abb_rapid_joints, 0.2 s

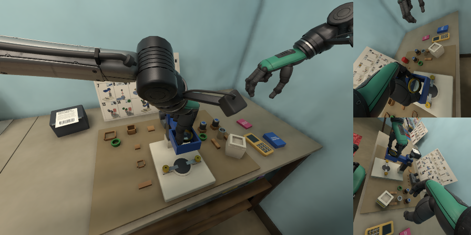R joints 137 76 -108 81 127 -88 -56, 497 -401 252, 0 0 -100, 41 91 0, 49, tips 15 15 125, 24 79 125, 6 79 126, -10 41 66, -21 39 59. L joints 127 18 -97 112 81 -61 60, 427 -121 188, 1 1 -100, -76 65 0, 26, tips 15 -19 124, 15 -74 125, 6 -45 65, -10 -41 58, -22 -41 52. Torso joints 183. Base. Head -14 26. Camera 183 -23 440, 76 -22 -61, -24 -97 5
T_ROB_R: MoveAbsJ [137.5,76.3,-107.8,81.5,127.2,-88.0,-56.3], vmax, fine, tool0;
T_ROB_R: g_MoveTo 48.8;
T_ROB_R: Set_thumb [14.8,15.1,124.5];
T_ROB_R: Set_index [23.7,78.9,125.2];
T_ROB_R: Set_middle [6.1,78.8,125.6];
T_ROB_R: Set_ring [-10.1,40.6,65.9];
T_ROB_R: Set_little [-21.5,39.0,59.4];
T_ROB_L: MoveAbsJ [127.1,18.3,-97.0,111.7,80.7,-61.1,60.0], vmax, fine, tool0;
T_ROB_L: g_MoveTo 25.9;
T_ROB_L: Set_thumb [15.2,-18.6,124.1];
T_ROB_L: Set_index [14.9,-74.2,125.5];
T_ROB_L: Set_middle [6.1,-44.7,64.8];
T_ROB_L: Set_ring [-10.3,-41.4,57.7];
T_ROB_L: Set_little [-21.5,-40.5,52.3];
Set_torso [182.6];
Set_base [0.0,0.0,0.0];
Set_head [-14.3,25.9];

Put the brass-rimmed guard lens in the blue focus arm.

T_ROB_R: MoveAbsJ [134.2,74.6,-107.0,80.3,130.7,-91.8,-66.3], vmax, fine, tool0;
T_ROB_R: g_MoveTo 72.1;
T_ROB_R: Set_thumb [14.8,3.7,124.4];
T_ROB_R: Set_index [23.7,90.9,125.2];
T_ROB_R: Set_middle [6.1,90.9,125.6];
T_ROB_R: Set_ring [-9.9,40.2,65.4];
T_ROB_R: Set_little [-21.5,39.3,59.7];
T_ROB_L: MoveAbsJ [127.2,18.3,-96.8,111.6,80.9,-61.2,59.8], vmax, fine, tool0;
T_ROB_L: g_MoveTo 28.0;
T_ROB_L: Set_thumb [15.2,-16.6,124.1];
T_ROB_L: Set_index [14.9,-74.7,125.5];
T_ROB_L: Set_middle [6.1,-44.8,64.8];
T_ROB_L: Set_ring [-9.6,-40.8,58.3];
T_ROB_L: Set_little [-21.0,-40.2,52.3];
Set_base [-0.1,-0.2,0.0];
Set_head [-14.2,25.9];
